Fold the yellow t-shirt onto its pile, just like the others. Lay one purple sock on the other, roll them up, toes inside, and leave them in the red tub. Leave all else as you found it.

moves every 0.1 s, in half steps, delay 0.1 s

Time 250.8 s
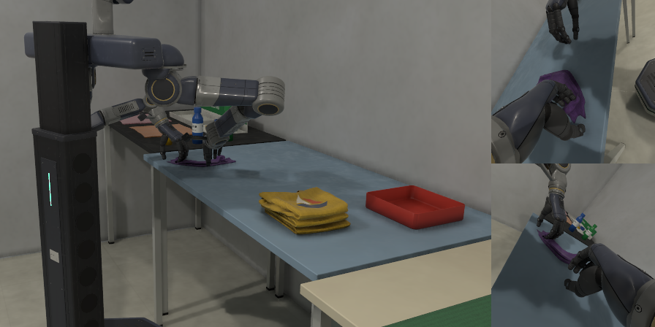C515 R467630749493591542486458589020t515530625i521564625m504565625r487565622l472567609e517557650 L428638789498600501407498536056t515488624i521418626m504418626r487417622l472416609e343607765

L470500483500490500500
L470500483499490498500
L472500483499492498500i500501500m500501500
L474500482500492500500
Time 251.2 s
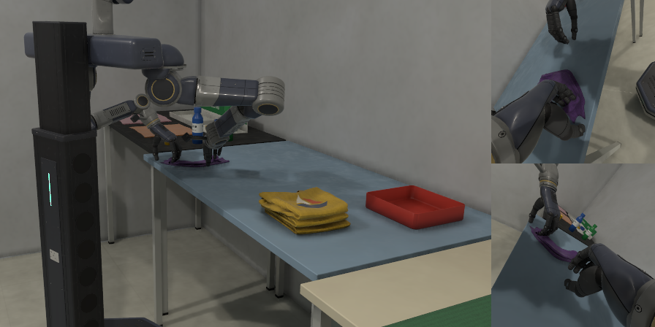C515 R467630749493591542486458589020t515530625i521564625m504565625r487565622l472567609e517557650 L422639785499600501404499528056t515488624i521418626m504418626r487417622l472416609e338611757

L475500484500494500500
L477500486498494501500
L480500487498494501500e488506480
L482500486500496500500i500500499e488506480
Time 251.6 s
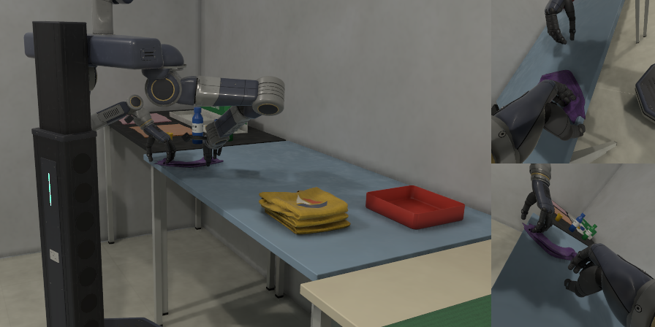C515 R467630749493591542486458589020t515530625i521564625m504565625r487565622l472567609e517557650 L417639782499600500403499523055t515488624i521418626m504418626r487417622l472416609e335614749

L484500488500496500500m500500499
L485500490500496500500
L487500491
L492500492500498500500
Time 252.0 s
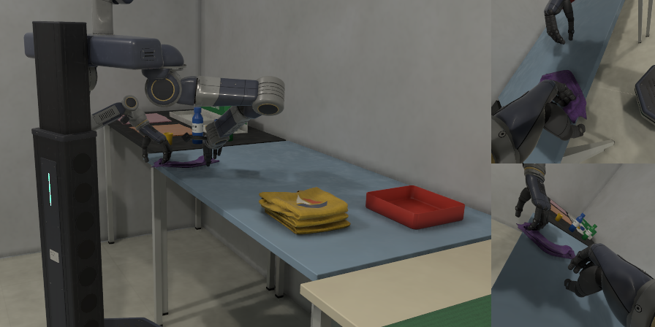C515 R467630749493591542486458589020t515530625i521564625m504565625r487565622l472567609e517557650 L413639780500600500402500520055t515488624i521418625m504418625r487417622l472416609e333616744

L495498495
Li500500501m500500501
hold
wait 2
L496504499497500488500
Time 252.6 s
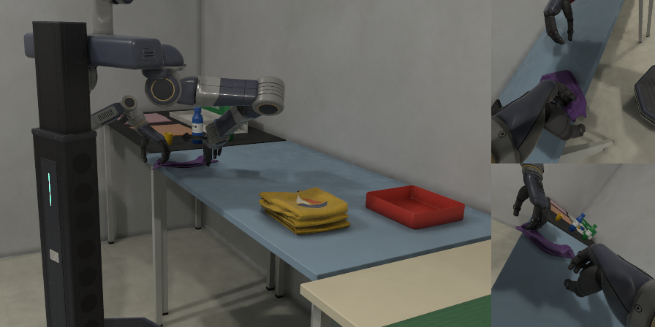C515 R467630749493591542486458589020t515530625i521564625m504565625r487565622l472567609e517557650 L412639779500600500402500519055t515488624i521418626m504418625r487417622l472416609e333617742

L494508500495500474500
L494510500494500471500
L494510500494500471500
L496510499494500471500
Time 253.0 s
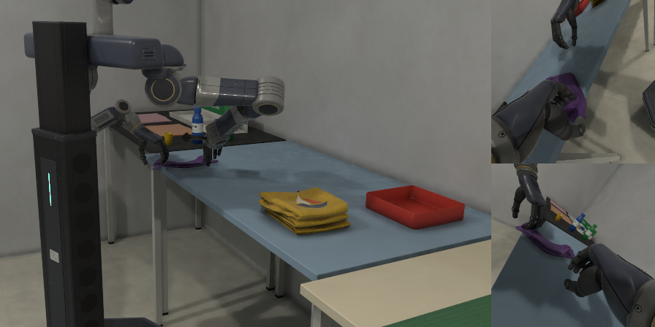C515 R467630749493591542486458589020t515530625i521564625m504565625r487565622l472567609e517557650 L412640779515599497403515519055t515488624i521418626m504418626r487417622l472416609e334620734

L496510499494500472500
L496510499494500472500m500500499
L496508499496500472500
L496508499496500472500e538512473
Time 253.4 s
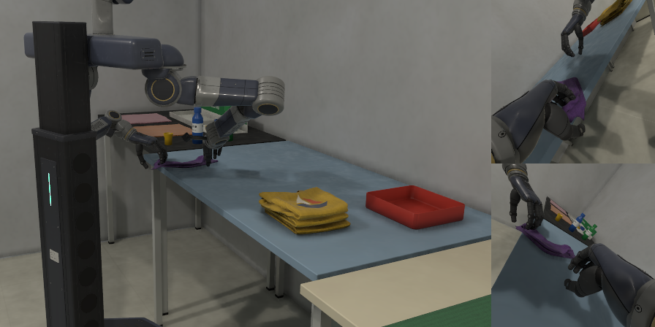C515 R467630749493591542486458589020t515530625i521564625m504565625r487565622l472567609e517557650 L412642779537593492409538518055t515488624i521418626m504418625r487417622l472416609e339623724

L498510499494500472500e544512477
L499510498494500471500m500500501e536508486
L499510498494500471500e525504493
L498510499494500472500e518502497
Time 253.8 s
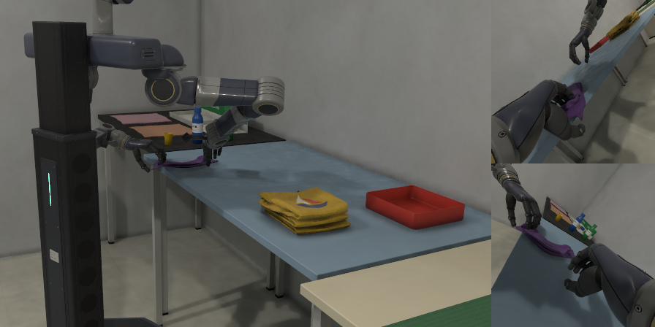C515 R467630749493591542486458589020t515530625i521564625m504565625r487565622l472567609e517557650 L412644779557582489420558516055t515488624i521418626m504418625r487417622l472416609e348626719

L499510498495500474500e513502501
L499506498496500485500e507502502
hold
hold
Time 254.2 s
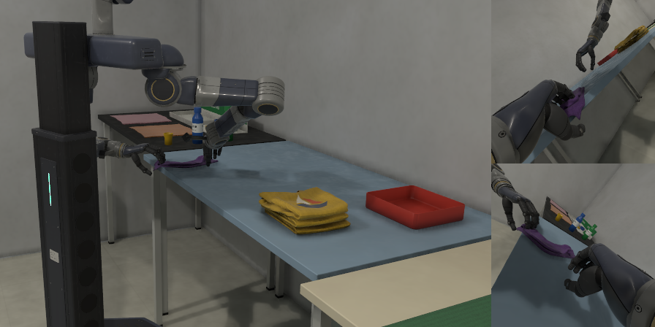C515 R467630749493591542486458590020t515530625i521564625m504565625r487565622l472567609e517557650 L413645779571569486432572513055t515488624i521418626m504418626r487417622l472416609e351626718

L502496499t500495501i500504500m500505500r500504500l500504500
L504494499t500488501i500512500m500512500r500512500l500511500
L503494497t500488500m500512500r500512500l500511500
L503494497t500492499i500504499m500502499r500506500l500505500e508500500
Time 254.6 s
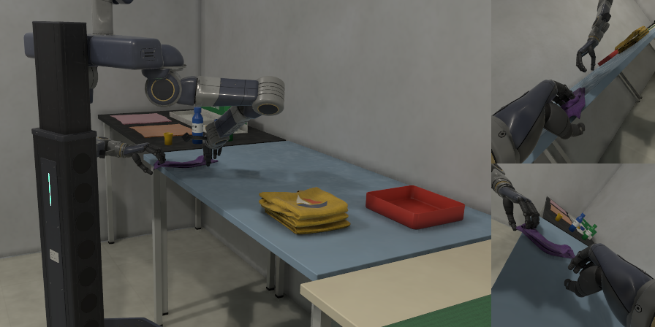C515 R467630749493591542486458589020t515530625i521564625m504565625r487565622l472567609e517557650 L413645779570570486432572513047t515484625i521422626m504423626r487422622l472421609e351626718

L503496497t500498499i500504499m500504499r500503499l500502500e508500500
L503496497t500495499i500506499r500506500l500506500e502500501
L504494499t501485496i500511498m500506499r500506500e501500502
Lt500500501i500501500m500502500r501500500l501500500
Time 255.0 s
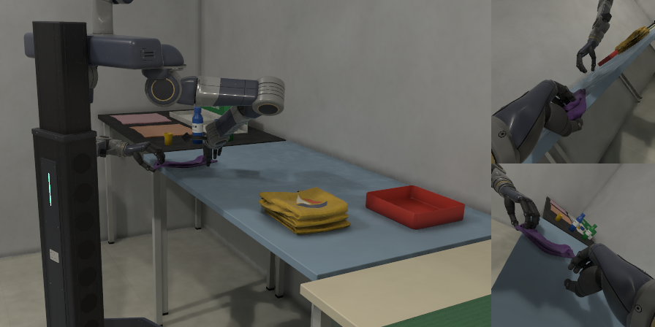C515 R467630749493591542486458589020t515530625i521564625m504565625r487565622l472567609e517557650 L414644778570570486432572513032t515476624i521430625m504429625r487430622l472428609e353627718

L501498498t500497500i500501500m500501500r500503500l501502500
L499498498t499508502i500496501m500499501r500497500l500496500
Li500497501l500498500
hold
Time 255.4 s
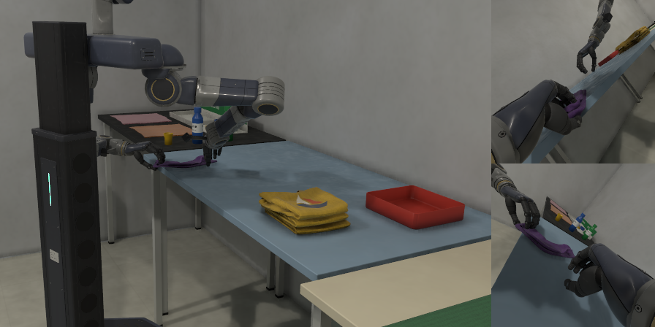C515 R467630749493591542486458589020t515530625i521564625m504565625r487565622l472567609e517557650 L415643778570570486432572513024t515471624i521432625m504431625r487434622l473431610e353627718

Li500499500
Li500501500
L499500498499500498500t500507500i500495500m500494500r500493500l500493500
L498504499500500492500t500511500i500490500m500489500r500489500l500490500
L496506499499500488500i500490500l500490500
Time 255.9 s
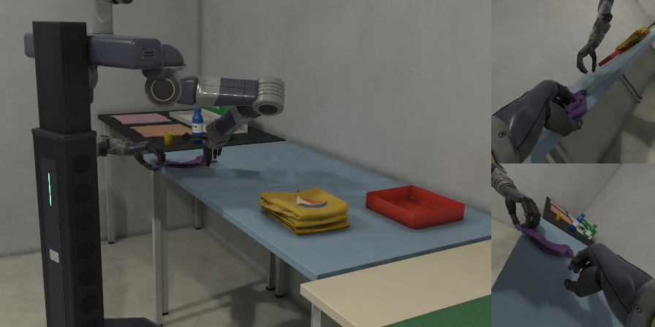C515 R467630749493591542486458589020t515530625i521564625m504565625r487565622l472567609e517557650 L415643778571569486432572513032t515476624i521430626m504430625r487429622l473427610e353627718

L496506499497500488500
L498506499497500488500
L498506499499500488500
L498506499499500488500
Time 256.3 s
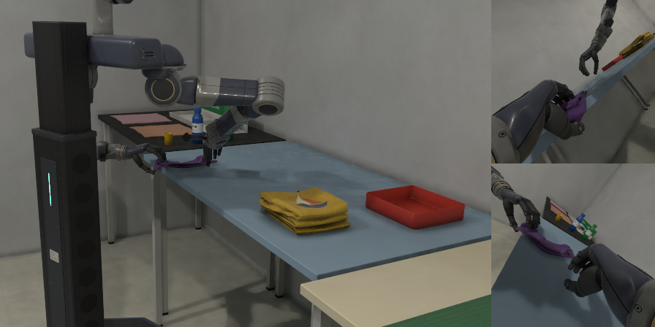C515 R467630749493591542486458589020t515530625i521564625m504565625r487565622l472567609e517557650 L415644778577562485439578512051t514486624i521420626m504420625r487420622l472417610e353626718

L498508499497500488500
L498508499497500488500
L498508499499500488500
L498506501499500490500
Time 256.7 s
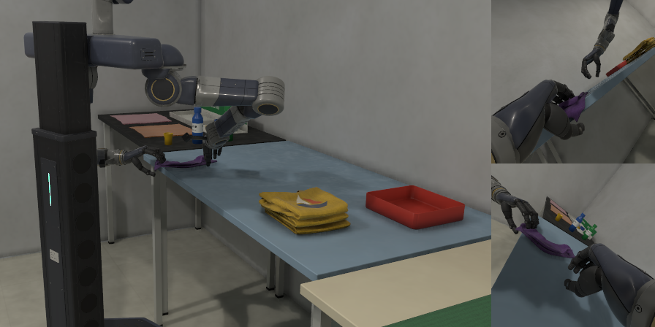C515 R467630749493591542486458589020t515530625i521564625m504565625r487565622l472567609e517557650 L415646778582554484447584510051t514486624i521420626m504420625r487420622l472417610e352626720

L500502500498500494500
L499500498
hold
hold
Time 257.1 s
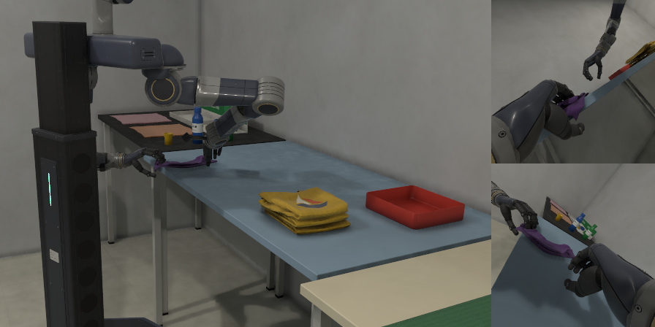C515 R467630749493591542486458589020t515530625i521564625m504565625r487565622l472567609e517557650 L415647779585550483451587509051t514486624i521420626m504420625r487420622l472417610e351626721

L508498500
L515496502
L515496500
L510496499
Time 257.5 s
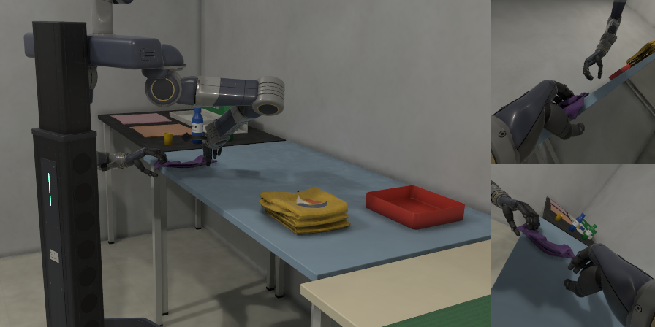C515 R467630749493591542486458589020t515530625i521564625m504565625r487565622l472567609e517557650 L417646779585550483451586509051t514486624i521420626m504420625r487420622l472417610e351626721

L505494496
L499492496
L495492495501500502500
L492490494501500504500
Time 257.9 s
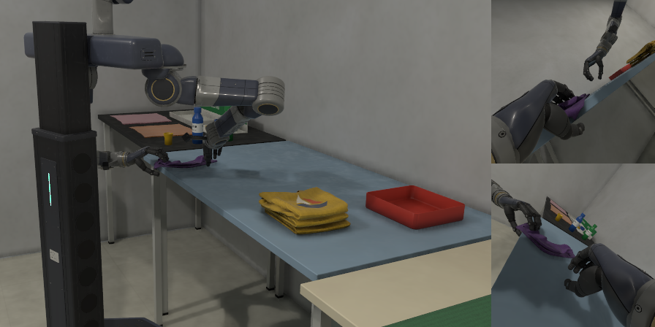C515 R467630749493591542486458589020t515530625i521564625m504565625r487565622l472567609e517557650 L418645779585550483450586509051t514486624i521420626m504420625r487420622l472417610e351626721

L494486493501500504500
L498486494502500506500
L501486496503500510500
L501484498503500512500
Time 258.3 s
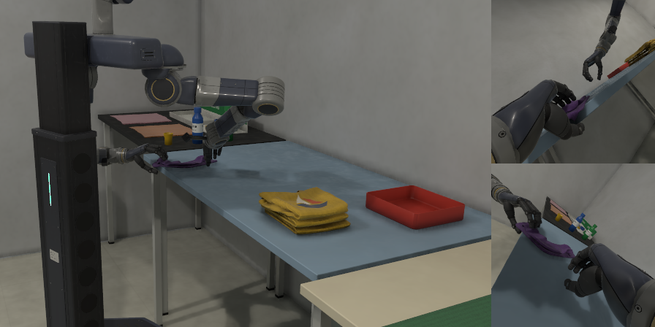C515 R467630749493591542486458589020t515530625i521564625m504565625r487565622l472567609e517557650 L417643778582555484446584510051t514486624i521420626m504420625r487420622l472417610e353627718

L501484498502500514500
L501486498502500516500
L501486498504500515500
L501486498505500517500
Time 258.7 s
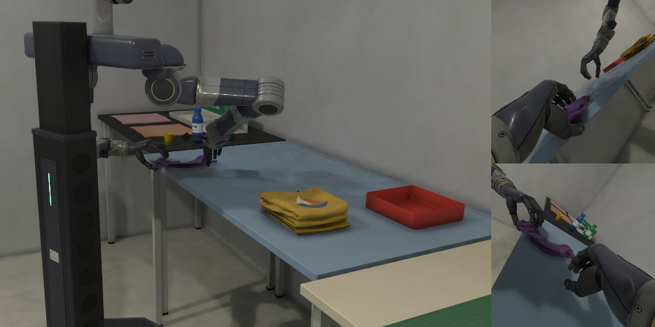C515 R467630749493591542486458589020t515530625i521564625m504565625r487565622l472567609e517557650 L417640777575564485437577512051t514486624i521420626m504420625r487420622l472417610e354627717

L504486499503500520500
L506488498503500518500
L502494499503500512500
hold
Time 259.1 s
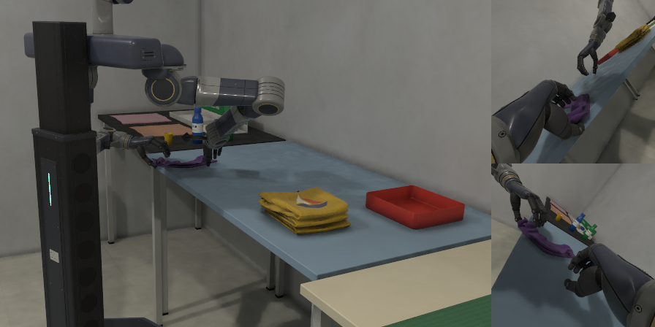C515 R467630749493591542486458589020t515530625i521564625m504565625r487565622l472567609e517557650 L418638777566574487427567514051t514486624i521420626m504420625r487420622l472417610e354627717

L499498498
hold
hold
L499498498502500506500
L502498499501500512500
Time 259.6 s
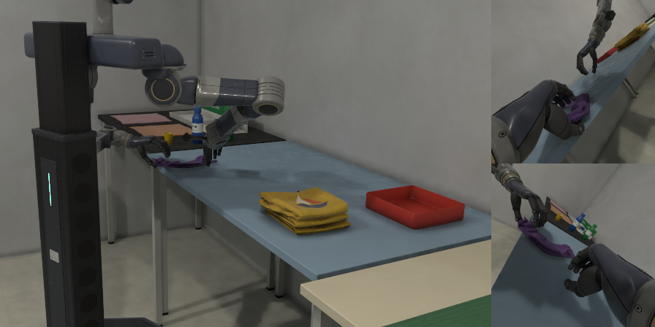C515 R467630749493591542486458589020t515530625i521564625m504565625r487565622l472567609e517557650 L418638777565575488427567514051t514486624i521420626m504420625r487420622l472417610e354627717

L506496498503500518500
L508496498505500524500
L508496498506500528500e477498521
L508496498506500529500
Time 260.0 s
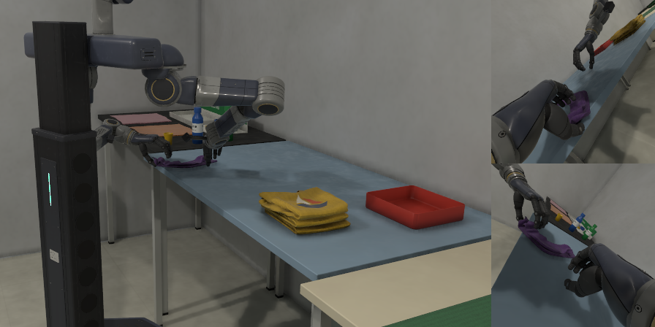C515 R467630749493591542486458589020t515530625i521564625m504565625r487565622l472567609e517557650 L419638777554583489418555516051t514486624i521420626m504420625r487420622l472417610e353626719

L507496496507502531500
L509498495507502533500
L510500497508500535500
L510500497507498533500
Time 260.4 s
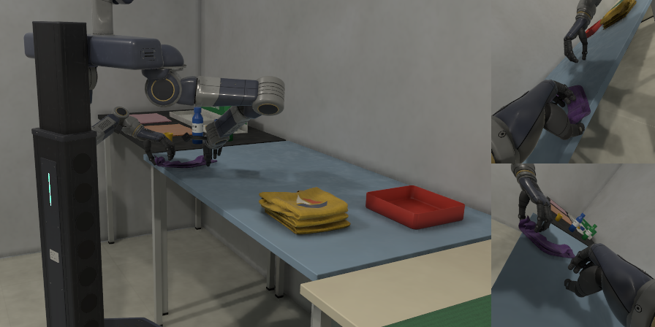C515 R467630749493591542486458589020t515530625i521564625m504565625r487565622l472567609e517557650 L420638777532595493407533519051t514486624i521420626m504420625r487420622l472417610e347625727

L508500498506500528500
L506502498505500526500
L505502496506500521500
L503502497504500515500
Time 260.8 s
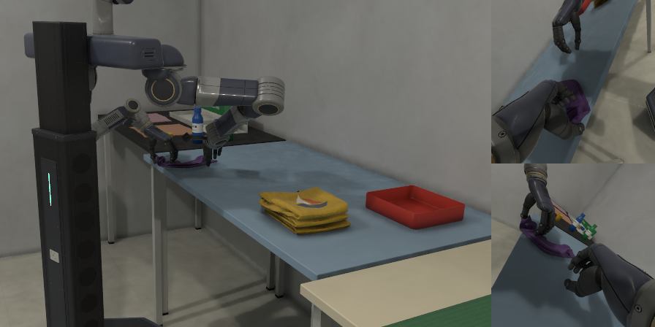C515 R467630749493591542486458589020t515530625i521564625m504565625r487565622l472567609e517557650 L422638777509600498402509519051t514486624i521420626m504420625r487420622l472417610e343622738

hold
L499500498501500502500
hold
hold
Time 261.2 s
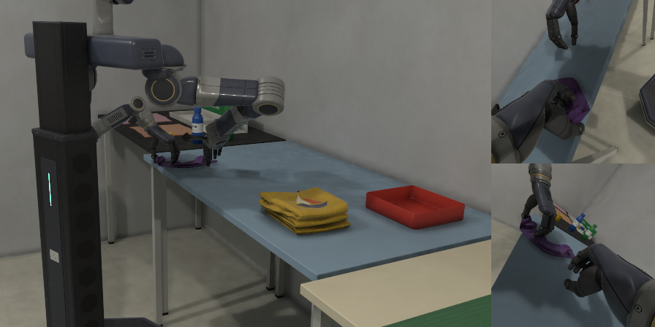C515 R467630749493591542486458589020t515530625i521564625m504565625r487565622l472567609e517557650 L422639777501600500402501519051t514486624i521420626m504420625r487420622l472417610e343621741

L502496499503500512500t501494500i500504500m500504500r500504500l500502500
L506492498505500524500t501493500i500505500m500505500r500505500l500510500
L510492497506500528500i500505500m500505500r500505500
L510494497505500526500t500496500i500506500m500505500r500505500l500503499
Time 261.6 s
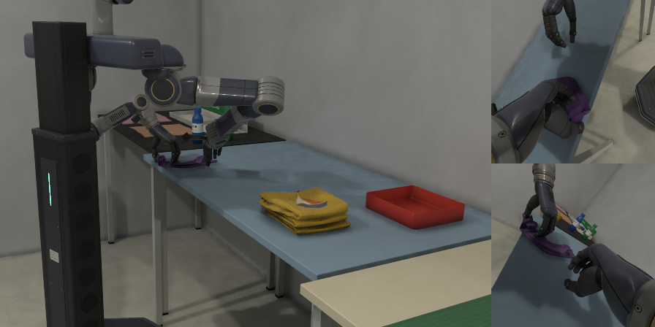C515 R467630748493591542486458589020t515530625i521564625m504565625r487565622l472567609e517557650 L422638777492600502402492519044t515482624i521423626m504423625r487423622l472420610e344618747

L510494497505500524500t500497500i500506500m500505500r500505500l500502499e517470553
L510496497504500522500t500497500i500503500m500501500r500506500l500503500e520472548
L508498498506500521500t501488498i500506499m500503499r500506500l500505500e524476543
L507498496505500519500t500498500i500502500m500501500r500504500
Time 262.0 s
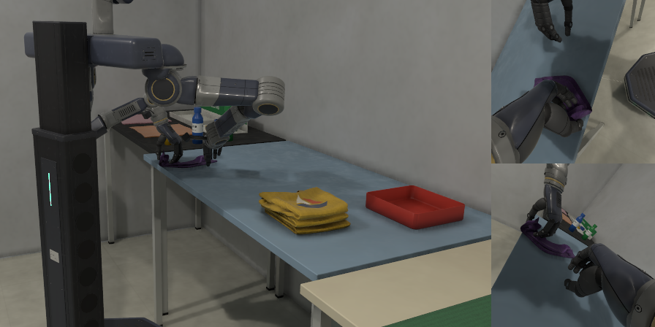C515 R467630749493591542486458589020t515530625i521564625m504565625r487565622l472567609e517557650 L424637777474596505405473518034t515478624i521429626m504428625r487429622l472427609e348612759

L505498496501500512500t500494499i500506499m500504500r500504500l500504500
L501498498t499505501i500498500m500501500r500497500l500497500
hold
Lm500499500
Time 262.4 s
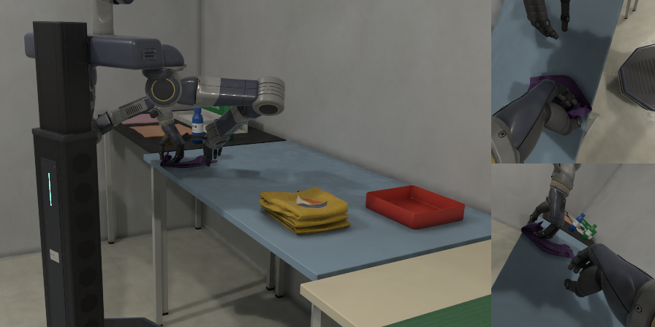C515 R467630749493591542486458589020t515530625i521564625m504565625r487565622l472567609e517557650 L425636777464593507409463518025t516472624i521433625m504431625r487433622l472431609e352609764

hold
hold
L503496497500500492500
L505492496497500482500
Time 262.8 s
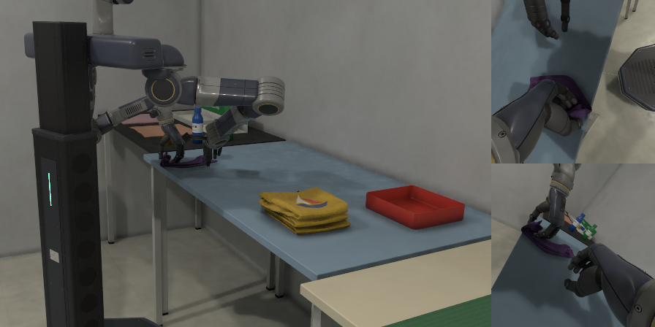C515 R467630749493591542486458589020t515530625i521564625m504565625r487565622l472567609e517557650 L425636777465593507408464518031t515476624i521430625m504430625r487429622l472427609e352609764

L506492498496500478500
L506494498496500478500
L506494498497500480500
L505494496496500478500
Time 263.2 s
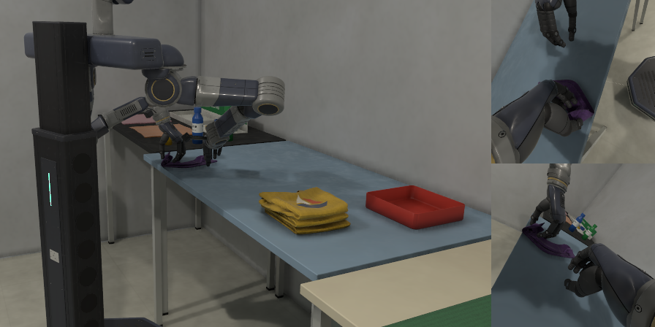C515 R467630749493591542486458589020t515530625i521564625m504565625r487565622l472567609e517557650 L428635776481598504404480519031t515476624i521430625m504430625r487429622l472427609e349613759

L505494496495500476500
L504496499495500476500
L504498499495500476500
L503500497495500476500
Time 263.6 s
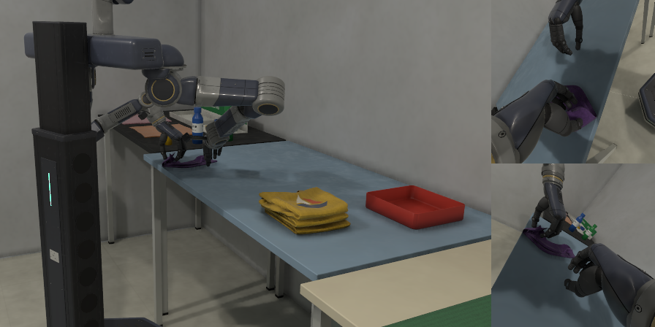C515 R467630749493591542486458589020t515530625i521564625m504565625r487565622l472567609e517557650 L430634776498600500402498519031t515476624i521430625m504430625r487429622l472427609e346617751

L501500498495500474500
L501500498495500474500
hold
L500500500499500496500
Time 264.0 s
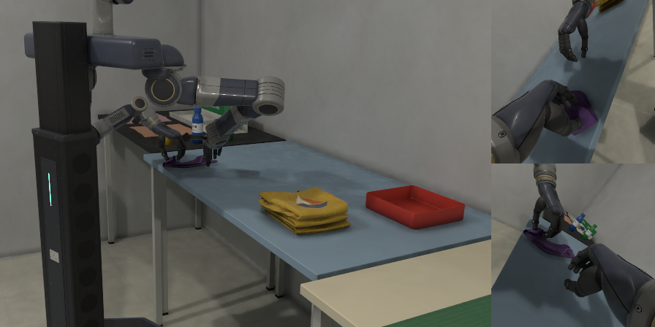C515 R467630749493591542486458589020t515530625i521564625m504565625r487565622l472567609e517557650 L431635776516599497403517519031t515476624i521430625m504430625r487429622l472427609e346621741

hold
hold
L493498498499500488500t500495500i500503500m500504500r500505500l500504500
L489496499495500474500t500494500i500504500r500506500l500505500
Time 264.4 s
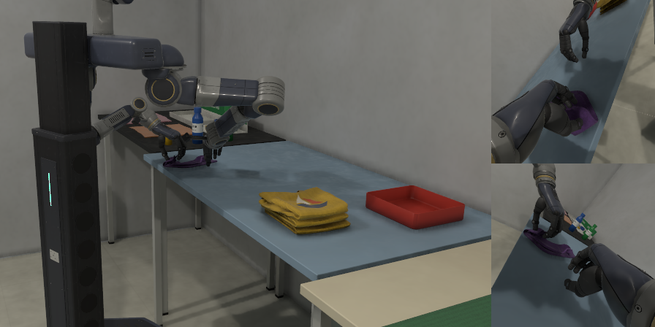C515 R467630749493591542486458590020t515530625i521564625m504565625r487565622l472567609e517557650 L431635776518598496404519519031t515476624i521430625m504430625r487429622l472427609e346622740

L489496499493500469500i500504500m500505500r500506500l500505500
L490498501493500469500t500495500i500504500m500505500r500505500l500505500
L490500501493500469500i500504500m500505500l500505500
L490500501496500470500i500504500
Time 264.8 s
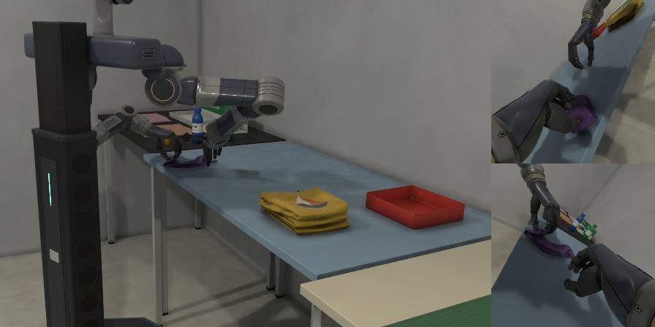C515 R467630748493591542486458589020t515530625i521564625m504565625r487565622l472567609e517557650 L430634776541591492411542517019t515470624i521435625m504436625r487437622l472434609e348625728

L490500501496500470500t500494499m500501500r500504500l500505500
L492502500495500474500t501484495i500507498m500504499r500504500
L496502501499500496500t502479493i499510497m500505498r500504500l501504500
L501500498503500520500t501488496i500506498r500503500
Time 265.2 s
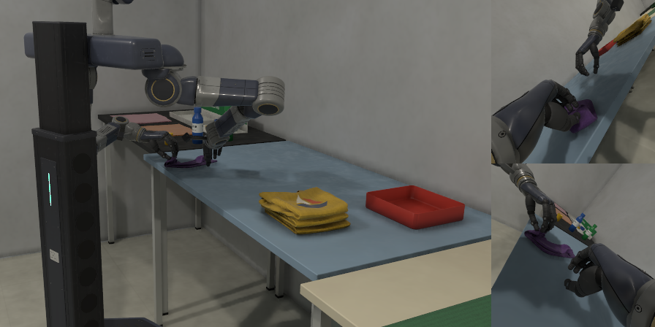C515 R467630749493591542486458589020t515530625i521564625m504565625r487565622l472567609e517557650 L429634776558581489421559515004t515459622i521441624m504440625r487441622l472439609e353627720

L505500496504500530500t500499500i500501500m500501500l500502500e475492536
L508500498506500529500t500502501i500501500r500502500l500502500
L506500498506500529500t500504501i500500501m500499501
L505500496506500529500t500505502r500502500
